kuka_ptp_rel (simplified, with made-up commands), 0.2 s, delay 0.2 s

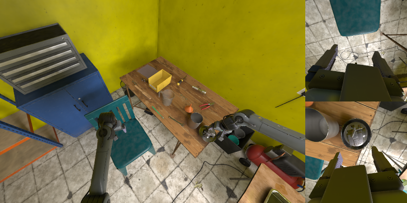R joints 37 75 -69 89 -51 -19 132, 393 -543 928, 13 -11 -98, -59 -81 1, 80. L joints 21 -4 -11 80 2 -101 9, 542 149 974, 0 0 -100, 0 -100 0, 94. Torso joints 604. Base. Camera 229 -18 1725, 55 -14 -83, -25 -97 0

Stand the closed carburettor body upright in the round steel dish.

END
